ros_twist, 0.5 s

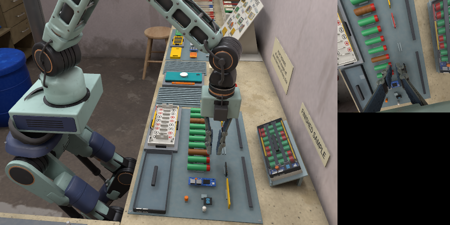R 513 -172 867, -1 2 -100, 100 -1 -1, 14. Camera 439 -811 1421, -7 82 -57, 100 8 -1

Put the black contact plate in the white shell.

twist: {linear: {x: 0.063, y: -0.056, z: -0.031}, angular: {x: 0.00, y: 0.00, z: 0.00}}
gripper: {position: 0.014}
